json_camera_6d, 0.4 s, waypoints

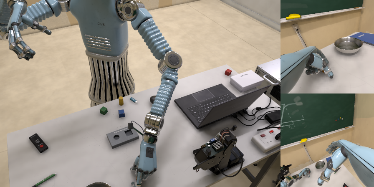R -356 -182 824, 73 55 40, -17 72 -67, 108, tips 16 23 126, 25 155 127, 7 155 127, -11 156 122, -28 156 103. L -29 346 983, -46 61 65, -7 -75 66, 20, tips 17 -58 128, 16 -120 128, 7 -69 82, -9 -63 71, -20 -60 62. Camera 940, 0 -74 -68
{"right": {"position": [-0.356, -0.182, 0.824], "rotation": [0.662, -0.424, -0.618, -0.171, 0.718, -0.675], "gripper": 0.108, "thumb": [0.016, 0.023, 0.126], "index": [0.025, 0.155, 0.127], "middle": [0.007, 0.155, 0.127], "ring": [-0.011, 0.156, 0.122], "little": [-0.028, 0.156, 0.103]}, "left": {"position": [-0.029, 0.346, 0.983], "rotation": [-0.885, -0.256, -0.390, -0.072, -0.751, 0.656], "gripper": 0.020, "thumb": [0.017, -0.058, 0.128], "index": [0.016, -0.120, 0.128], "middle": [0.007, -0.069, 0.082], "ring": [-0.009, -0.063, 0.071], "little": [-0.020, -0.060, 0.062]}}

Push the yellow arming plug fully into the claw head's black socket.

{"right": {"position": [-0.356, -0.182, 0.824], "rotation": [0.661, -0.424, -0.618, -0.171, 0.718, -0.675], "gripper": 0.108, "thumb": [0.016, 0.023, 0.126], "index": [0.025, 0.155, 0.127], "middle": [0.007, 0.155, 0.127], "ring": [-0.011, 0.156, 0.122], "little": [-0.028, 0.156, 0.103]}, "left": {"position": [-0.015, 0.352, 0.981], "rotation": [-0.885, -0.255, -0.390, -0.073, -0.751, 0.656], "gripper": 0.020, "thumb": [0.016, -0.058, 0.128], "index": [0.016, -0.120, 0.127], "middle": [0.007, -0.068, 0.082], "ring": [-0.009, -0.063, 0.071], "little": [-0.020, -0.061, 0.063]}}
